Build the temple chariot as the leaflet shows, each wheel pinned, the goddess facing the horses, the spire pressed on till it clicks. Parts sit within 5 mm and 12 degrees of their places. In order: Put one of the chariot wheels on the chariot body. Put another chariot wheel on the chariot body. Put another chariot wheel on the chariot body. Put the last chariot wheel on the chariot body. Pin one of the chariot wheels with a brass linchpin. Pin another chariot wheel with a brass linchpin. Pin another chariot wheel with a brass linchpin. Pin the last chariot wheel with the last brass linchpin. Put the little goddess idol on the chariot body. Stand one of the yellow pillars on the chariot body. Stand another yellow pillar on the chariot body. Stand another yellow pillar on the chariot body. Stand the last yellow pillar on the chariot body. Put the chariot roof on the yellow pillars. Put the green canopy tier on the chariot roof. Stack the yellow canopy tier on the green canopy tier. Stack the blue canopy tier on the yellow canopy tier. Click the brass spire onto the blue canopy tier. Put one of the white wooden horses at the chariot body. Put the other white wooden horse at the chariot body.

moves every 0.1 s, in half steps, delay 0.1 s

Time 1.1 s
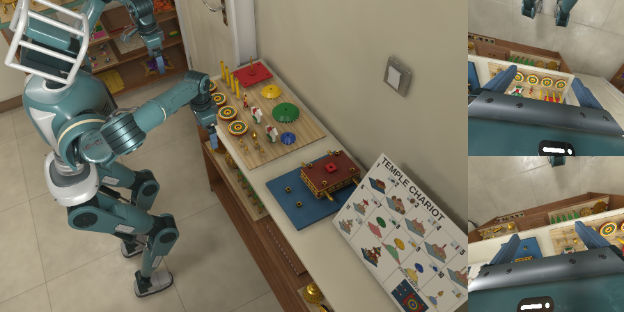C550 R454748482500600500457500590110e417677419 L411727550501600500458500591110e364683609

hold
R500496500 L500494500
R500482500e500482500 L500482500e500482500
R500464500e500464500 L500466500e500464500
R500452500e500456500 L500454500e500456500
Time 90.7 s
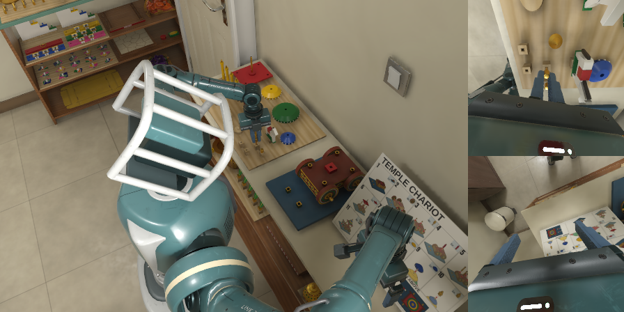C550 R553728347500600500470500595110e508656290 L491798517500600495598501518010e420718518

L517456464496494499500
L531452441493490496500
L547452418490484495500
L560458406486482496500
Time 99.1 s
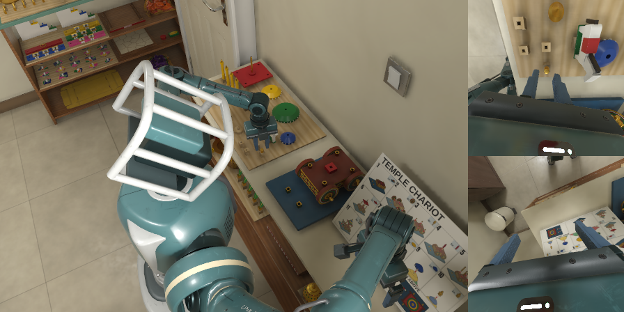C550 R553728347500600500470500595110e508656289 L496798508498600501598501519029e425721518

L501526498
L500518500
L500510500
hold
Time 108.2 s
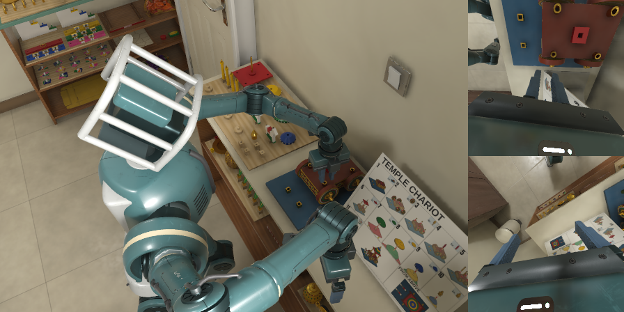C550 R527728351501600500489500599110e471656303 L545772449499600502597500524022e494732502

B488536465
B488534466
B489532468
B490529471
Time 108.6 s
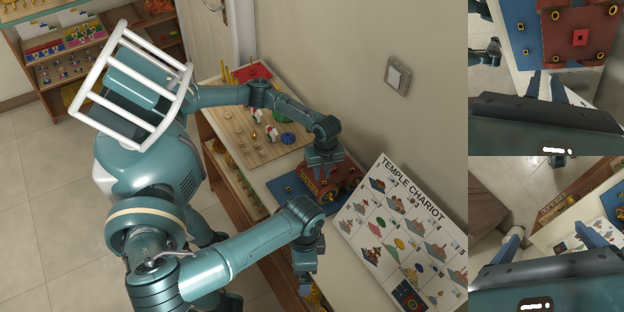C550 R513728355501600500500500600110e453656314 L541772451499600502599500513022e497732509

B491526475
B492522478
B493518482
B495513487
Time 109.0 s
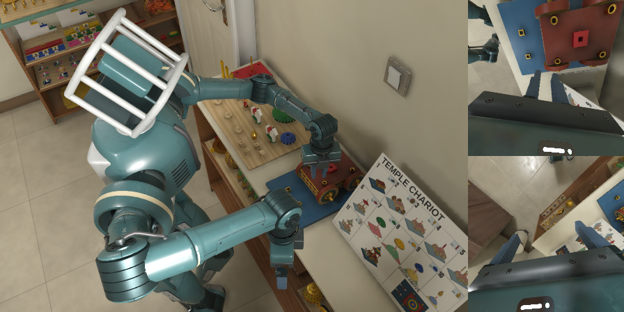C550 R504728360501600500508500600110e440656323 L539772453500600502600500505022e500732514

B497509492
B499504496
hold
hold
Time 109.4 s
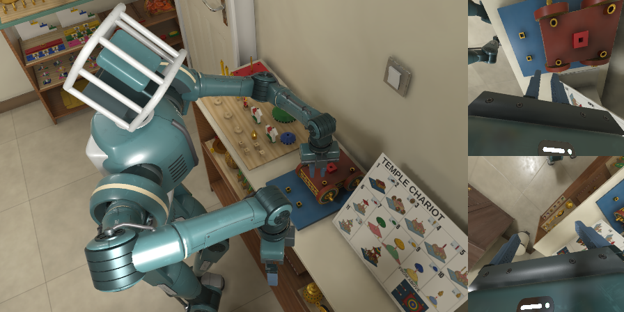C550 R500728362501600500511500599110e436656327 L539772454500600502600500502022e501732516

hold
hold
L500502523
L502502549500498500500
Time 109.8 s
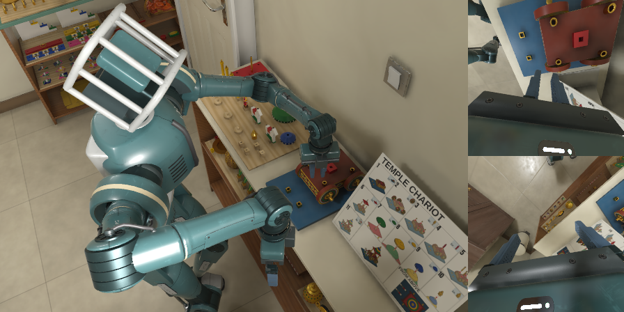C550 R500728361501600500511500599110e436656327 L539772453500600502600500502022e501732516

L503506582500494500500
L503512605500492500515
L501514618500490500500
L496514618500490500500
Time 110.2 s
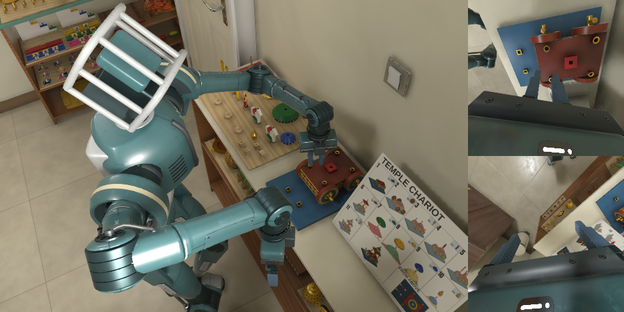C550 R500728361501600500511500599110e436656327 L539774470499600502600500506028e496732529

L489514620500488500500
L484514617500488500500
L476514619500488500500
L469514617500488500500
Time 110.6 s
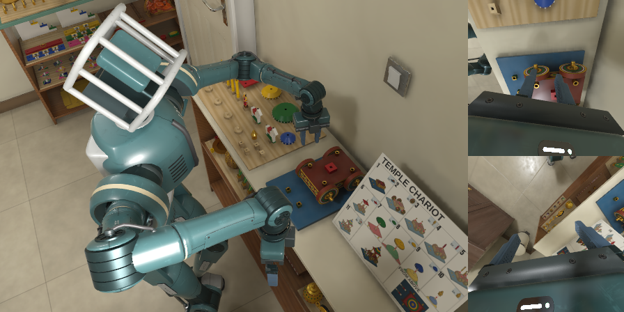C550 R500728361501600500511500599110e436656327 L537777495499600501599500514037e483731547

L464512614500488500500e426466569
L459510610501490502500
L451508610501490502500
L443510606500488500500
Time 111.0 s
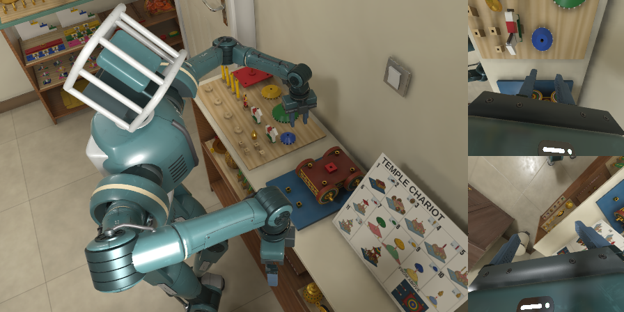C550 R500728361501600500511500599110e436656327 L529780520499600501597501523037e467725562

L438508603502488499500
L433506600502488499500
L428506596501488502500
L422506591501490502500
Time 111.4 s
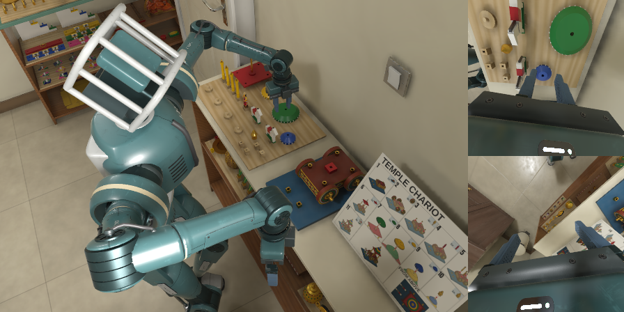C550 R500728361501600500511500599110e436656327 L515782543499600501595501531037e448712572

L417504586500490500500
L415502581500488500500
L415502574500490500500
L421502564500492500500e447450488
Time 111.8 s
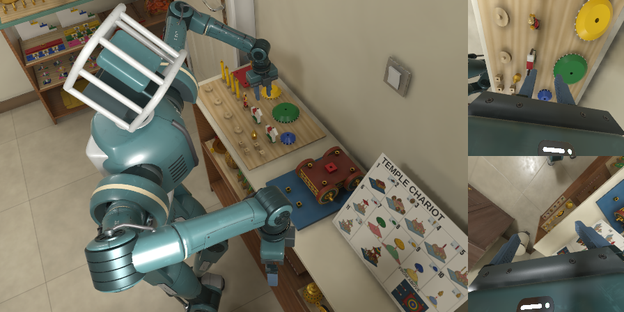C550 R500728361501600500511500599110e436656327 L497783562498600501592501539037e431694573

L437502549
L456504536501498502500
L473504522
L485502513
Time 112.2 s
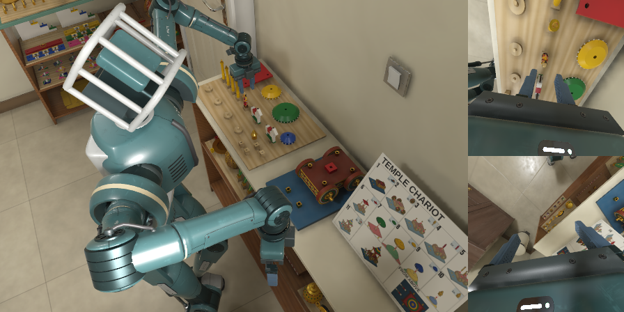C550 R500728361501600500511500599110e436656327 L483783573498600500590502543037e422686571

L493500506500500500500
hold
hold
L500518500500498500500
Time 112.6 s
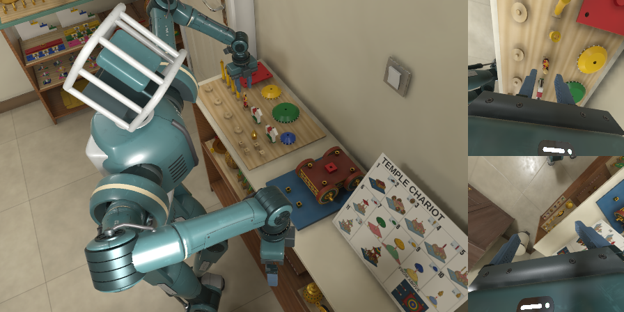C550 R500728361501600500511500599110e436656327 L481783575498600500590502543037e421685570

L498538499500496500500
L499552498
L500554500
L500546500
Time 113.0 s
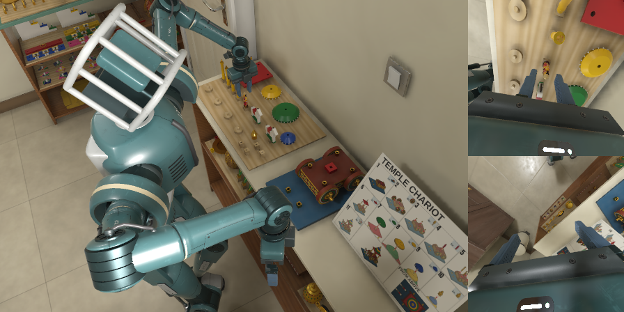C550 R500728361501600500511500599110e436656327 L481790574498600500589502545037e424687571

L500536500
L500526500
L500516500
L500508500
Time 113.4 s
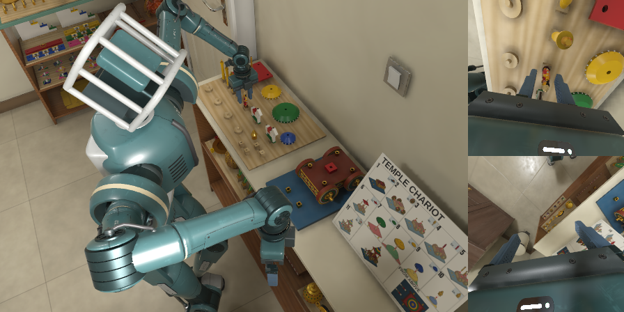C550 R500728361501600500511500599110e436656327 L481799574498600500590502544037e428691572

hold
hold
L500498500500500500472
hold
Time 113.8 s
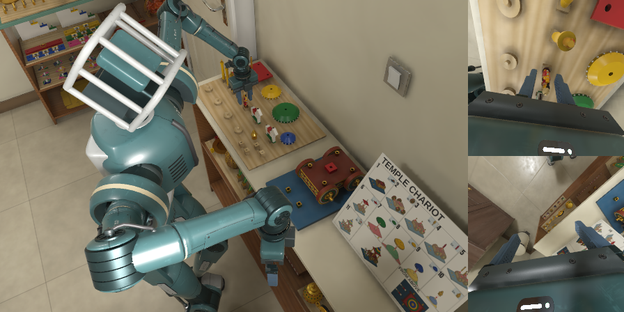C550 R500728361501600500511500599110e436656327 L481800574498600500590502544037e428692573

hold
hold
hold
hold
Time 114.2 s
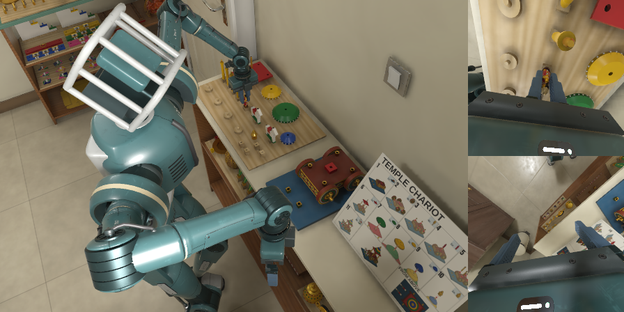C550 R500728361501600500511500599110e436656327 L481800574498600500590502544016e428692573

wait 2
L500480500
L502458499
L510440493498498501500
L524428483494496502500
